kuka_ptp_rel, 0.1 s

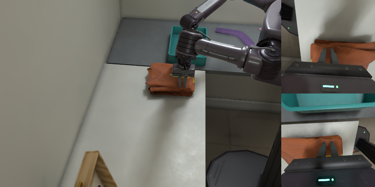R joints 92 28 -117 88 -64 3 40, 503 -140 61, 0 0 -100, -94 -34 0, 14. L joints 95 6 -121 86 -60 7 100, 463 4 63, 0 0 -100, 94 34 0, 14. Torso joints 768. Base. Camera 44 1364 1245, 33 -67 -66, -90 -43 -1

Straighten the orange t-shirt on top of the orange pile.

R: PTP_REL {A1 -0.05, A2 -0.09, A3 -0.02, A4 -0.26, A5 0.02, A6 0.10, A7 -0.14}
L: PTP_REL {A1 0.00, A2 -0.02, A3 -0.01, A4 -0.10, A5 -0.01, A6 0.07, A7 -0.06}
L: GRIP(13.7)
